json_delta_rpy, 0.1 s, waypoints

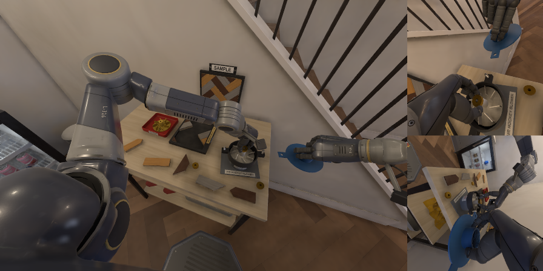R 497 -223 157, 56 13 -82, -22 98 0, 45, tips 15 15 124, 23 75 125, 6 75 126, -10 43 56, -22 42 51. L 484 -10 117, 0 1 -100, -84 55 0, 22, tips 15 -28 124, 24 -66 125, 7 -65 125, -10 -41 58, -21 -41 52. Base. Head 20 47. Camera 109 27 556, 64 24 -73, 34 -94 0

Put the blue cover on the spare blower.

{"right": {"position": {"x": -0.3, "y": -0.3, "z": 0.1}, "rotation": {"roll": -0.1, "pitch": 0.4, "yaw": 0.1}, "grip": 0.32, "thumb": {"thumb_x": 1.4, "thumb_y": 23.0, "thumb_z": -4.4}, "index": {"index_x": -0.7, "index_y": -11.1, "index_z": -1.9}, "middle": {"middle_x": 0.5, "middle_y": -11.1, "middle_z": -3.0}, "ring": {"ring_x": -0.2, "ring_y": -0.2, "ring_z": -0.1}, "little": {"little_x": 0.7, "little_y": -0.8, "little_z": 0.7}}, "left": {"position": {"x": -0.7, "y": -0.9, "z": -0.1}, "rotation": {"roll": -0.4, "pitch": 0.1, "yaw": -32.7}, "grip": 0.07, "thumb": {"thumb_x": 0.1, "thumb_y": -13.2, "thumb_z": -3.7}, "index": {"index_x": -1.2, "index_y": 7.2, "index_z": -1.8}, "middle": {"middle_x": -0.2, "middle_y": 6.5, "middle_z": -2.0}, "ring": {"ring_x": -0.1, "ring_y": -0.1, "ring_z": 0.0}, "little": {"little_x": 0.2, "little_y": -0.2, "little_z": -0.7}}, "base": {"forward": 0.0, "left": 0.6, "turn_left": 0.1}, "head": {"pan": -1.0, "tilt": 0.0}}
